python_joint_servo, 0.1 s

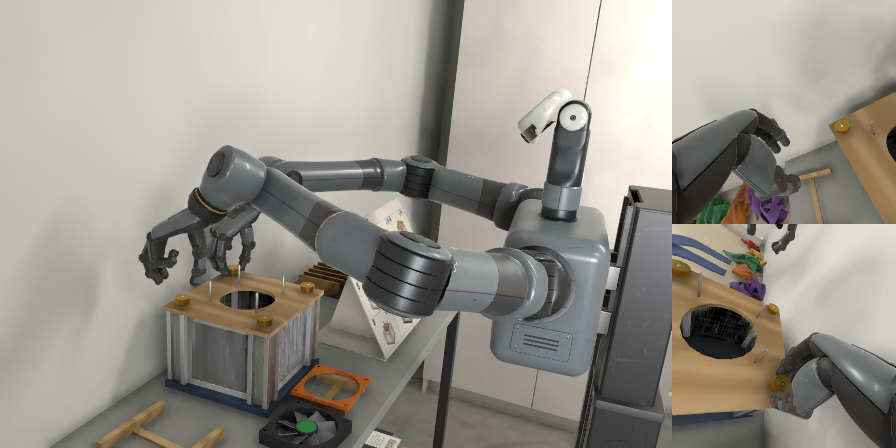R joints 92 36 -74 71 100 -56 -5, 691 38 194, -1 -1 -100, 54 84 -1, 22, tips 17 26 123, 25 65 125, 6 65 125, -13 40 64. L joints 88 87 -74 106 79 -68 50, 640 321 283, 0 0 -100, -99 -13 0, 44, tips 17 -17 123, 26 -77 124, 6 -77 125, -13 -40 67. Torso joints 627. Base. Camera 62 1182 697, 32 -90 -29, -94 -35 6
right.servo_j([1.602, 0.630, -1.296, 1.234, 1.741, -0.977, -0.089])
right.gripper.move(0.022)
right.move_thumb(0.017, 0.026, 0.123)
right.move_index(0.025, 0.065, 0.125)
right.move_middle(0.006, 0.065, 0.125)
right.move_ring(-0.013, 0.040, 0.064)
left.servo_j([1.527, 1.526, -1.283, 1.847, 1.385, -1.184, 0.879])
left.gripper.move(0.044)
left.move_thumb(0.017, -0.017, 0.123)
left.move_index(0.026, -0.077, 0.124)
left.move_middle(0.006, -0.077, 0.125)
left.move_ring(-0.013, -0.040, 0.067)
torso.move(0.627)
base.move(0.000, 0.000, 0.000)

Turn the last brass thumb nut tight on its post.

right.servo_j([1.669, 0.686, -1.455, 1.416, 1.455, -0.911, 0.564])
right.gripper.move(0.008)
right.move_thumb(0.018, 0.033, 0.122)
right.move_index(0.025, 0.060, 0.124)
right.move_middle(0.006, 0.061, 0.124)
right.move_ring(-0.013, 0.040, 0.061)
left.move_ring(-0.013, -0.040, 0.066)
